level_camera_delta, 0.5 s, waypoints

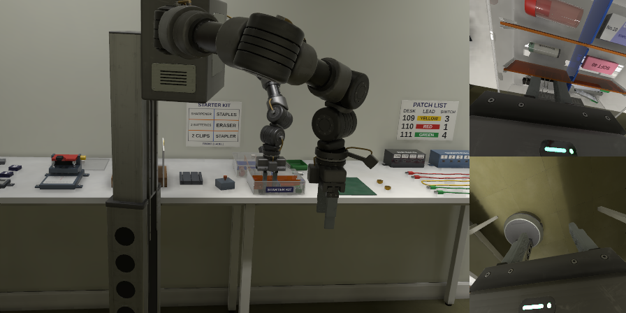R 218 398 987, 0 100 0, 1 0 -100, 81. L 163 612 1787, 0 100 -1, 99 0 14, 25. Base. Camera 1431, 1 27 96, 100 -4 0

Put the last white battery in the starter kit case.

R500500500 L500497500500500500515 B500500500
